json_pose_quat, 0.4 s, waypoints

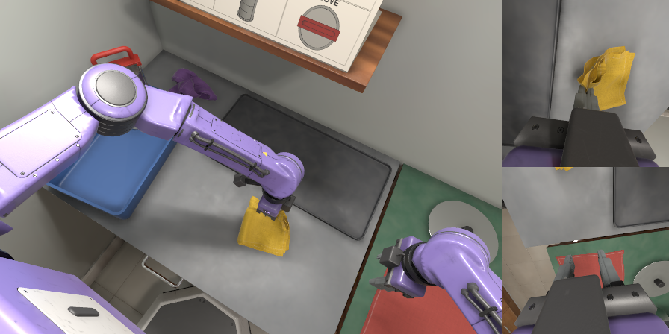R 455 -288 152, -1 8 -100, 100 9 0, 46. L 471 -11 48, -5 0 -100, -99 -11 5, 3. Base. Camera 219 -79 798, 40 22 -89, 55 -84 4
{"right": {"position": [0.455, -0.288, 0.152], "rotation": [0.031, -0.673, -0.738, -0.029], "gripper": 0.046}, "left": {"position": [0.471, -0.011, 0.048], "rotation": [0.018, 0.745, -0.666, -0.017], "gripper": 0.003}, "base": [0.000, 0.000, 0.000]}

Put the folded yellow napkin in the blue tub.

{"left": {"position": [0.411, 0.006, 0.155], "rotation": [-0.001, 0.782, -0.623, -0.003], "gripper": 0.000}}
